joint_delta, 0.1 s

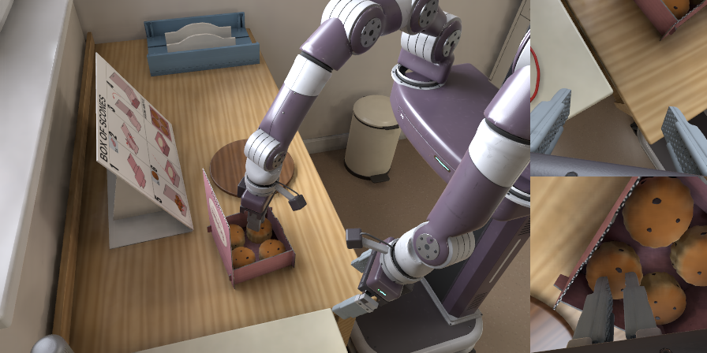R joints -23 51 23 67 -9 37 69, 522 -15 53, 7 -7 -100, 63 78 0, 16. L joints 22 13 44 106 80 25 38, 413 234 119, 34 -31 -89, -68 -73 0, 94. Torso joints 703. Base. Camera 683 579 803, -21 -68 -70, -96 29 1

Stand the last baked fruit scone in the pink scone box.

R499489500508498506502500 L500499500501500500500500 B500500500
